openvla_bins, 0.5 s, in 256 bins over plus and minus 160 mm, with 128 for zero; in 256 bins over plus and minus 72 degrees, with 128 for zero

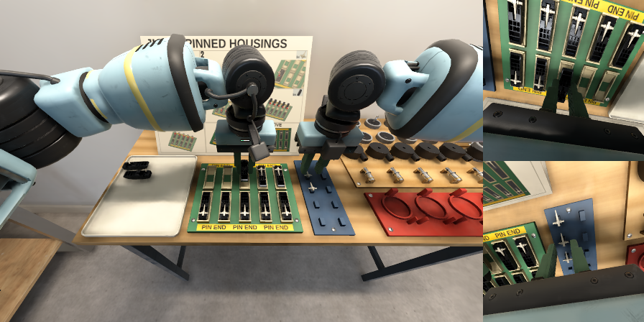R 172 18 411, 0 68 74, 100 0 1, 25. L 7 16 401, 0 68 74, -100 -1 0, 18. Base. Head 0 48. Camera 354, 0 -67 -74

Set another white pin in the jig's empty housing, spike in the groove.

128 138 137 128 129 129 58 128 140 141 128 128 128 29 128 128 128 128 128
